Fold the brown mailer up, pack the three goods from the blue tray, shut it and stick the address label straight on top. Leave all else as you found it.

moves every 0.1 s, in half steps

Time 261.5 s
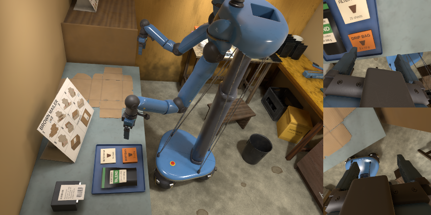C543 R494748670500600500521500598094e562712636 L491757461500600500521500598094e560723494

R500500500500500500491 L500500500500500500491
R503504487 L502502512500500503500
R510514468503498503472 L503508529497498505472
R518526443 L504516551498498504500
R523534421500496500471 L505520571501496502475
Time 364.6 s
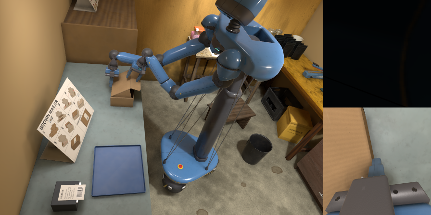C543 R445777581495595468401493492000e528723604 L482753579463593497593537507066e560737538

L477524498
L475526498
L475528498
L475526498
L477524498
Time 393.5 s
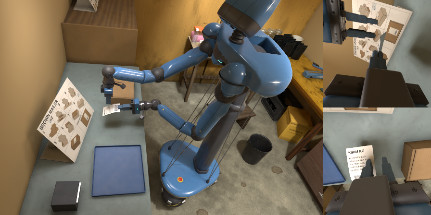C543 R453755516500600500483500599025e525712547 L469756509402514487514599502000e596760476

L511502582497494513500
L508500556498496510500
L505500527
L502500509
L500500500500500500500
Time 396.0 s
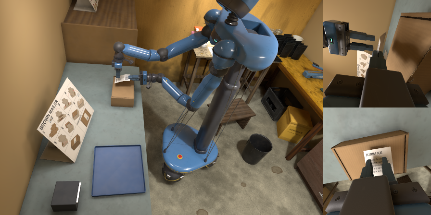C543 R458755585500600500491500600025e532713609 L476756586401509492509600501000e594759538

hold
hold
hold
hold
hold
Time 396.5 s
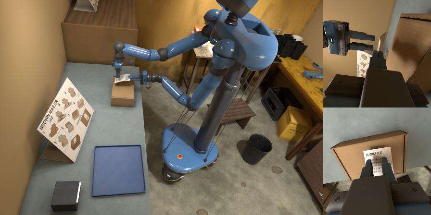C543 R458755585500600500491500600025e532712609 L476756587401509492509600501000e594759538

hold
L502514496
L505528493500498500500
L508542494
R502502499 L509550498
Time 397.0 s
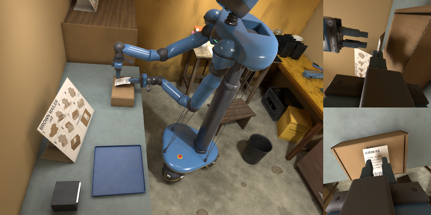C543 R458755585500600500491500600025e532712609 L477763586401509491509600501000e595759538

R506522495 L507544499
R509544492 L504532499
R509564495 L503518500
R503574497
R500566500
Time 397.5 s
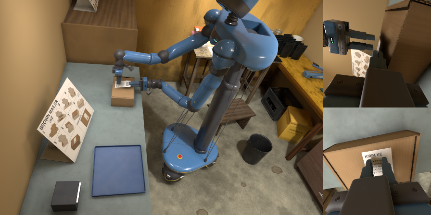C543 R459770584500600500491500600025e535716609 L478769586401509491509600501000e595760537

R500548500
R500524500
R502508499
hold
hold
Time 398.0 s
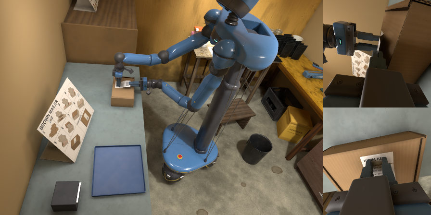C543 R459774584499600500491500600025e535717610 L478769586401509491509600501000e595760537

L502496499500500500513
hold
L503494500
L506496501
L518498500
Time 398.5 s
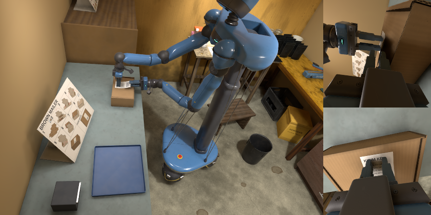C543 R459774584499600500491500600025e535717609 L479768586401509491509600501013e596760537

L535498502
L549496496500498497500
L552492488502496493500
R503498500 L547484469503496485500
R506488501 L537478451502496477500
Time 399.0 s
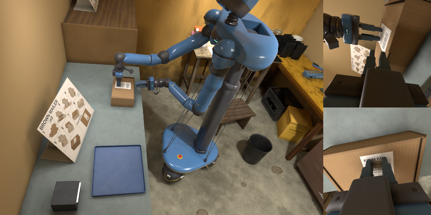C543 R459773584500600500491500600025e535718610 L492766581402518489517598502013e603761531

R517480502 L528474437503498472500
R533484502 L521474435503502472500
R544498503 L515476446502504477500
R542510504 L508482462501504486500
R525518502 L502492480499502493500
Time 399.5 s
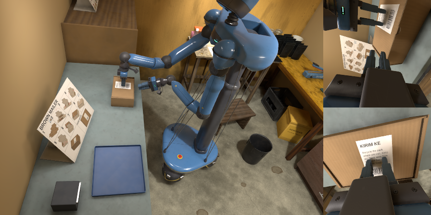C543 R468773585500600500491500600025e542727611 L496760567407537492537593503013e610761524

R508522501
R500516500
R500506500 L500500500
R501496502
R504484502
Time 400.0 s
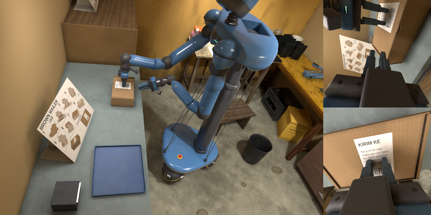C543 R469773585500600500491500600025e543729611 L496760567408537492537593503013e610761524

R517476502
R534478503
R542494504
R539510504
R525522502
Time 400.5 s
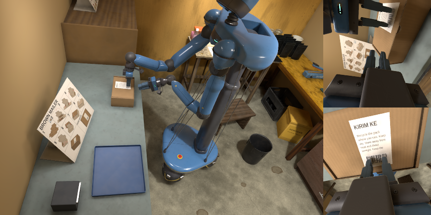C543 R478772586500600500491500600025e549735612 L496760567408537492537593503013e610761524

R508522501
R502518499
R500512500
hold
hold
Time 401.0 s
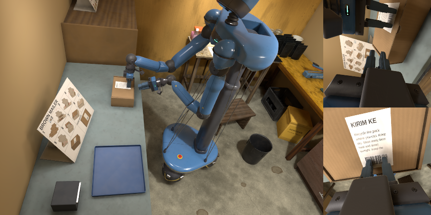C543 R478774586499600500491500600025e551737613 L496760567408537492537593503013e610761524

hold
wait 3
L496502501
hold
hold
hold
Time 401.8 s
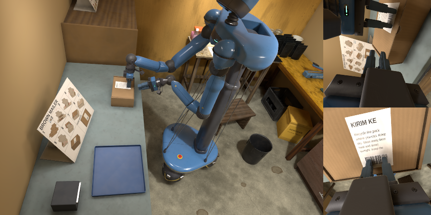C543 R478774586499600500491500600025e551737613 L496760567408537492537593503013e610761524

R500484500496500508500 L504498492509490495504
R500460503493500519511 L507498484519478489512
R504442523492500528500 L511496475531468482500
R511438548493500529527 L514496467539458478513
R519448573496500529500 L516494463544450474500
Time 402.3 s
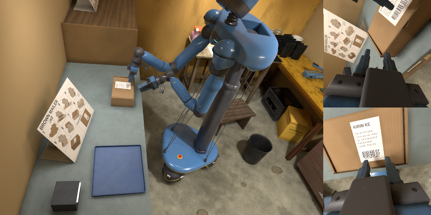C543 R480762593478597494491504599046e557743617 L499760561418554479544581538035e605761528

R526462590499502527524 L516496460547448472509
R541480599501502523500 L516496460548448470500
R555490597503500519506 L515498462548448473508
R566496588504500515500 L515496462546450477500
R567498577505502512500 L515496464541456481504
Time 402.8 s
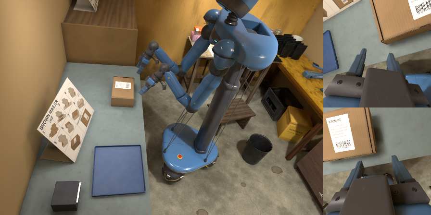C543 R493758618460591495491502600069e575754629 L503759550446581478529543585056e592759534

R556500558503502510500 L511496473534466487500
R540500539 L507498481523476494500
R521500519501500502500 L504498489512488495500
hold
hold
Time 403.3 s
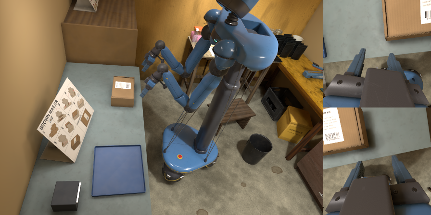C543 R500757625456590496491500600069e586758632 L504758547454587483518528594056e588759534

hold
R501500502
hold
L503500500
L504500502
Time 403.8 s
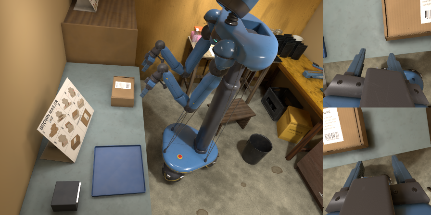C543 R500757625456590496491500600069e586758632 L505758547454587483518528594056e588759534

hold
L500500500
hold
hold
hold
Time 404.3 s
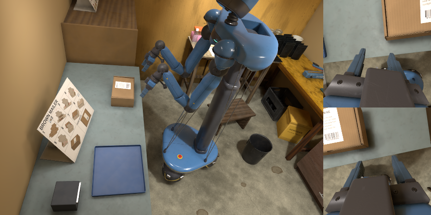C543 R500758625456590496491500600069e586758632 L505758547454587483518528594056e588759534

hold
hold
hold
hold
hold
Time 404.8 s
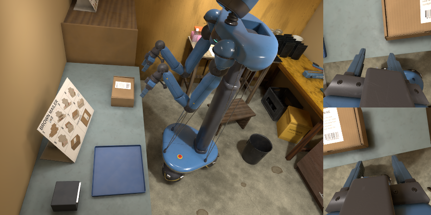C543 R500758625456590496491500600069e586758632 L505758547454587483518528594056e588759534

done
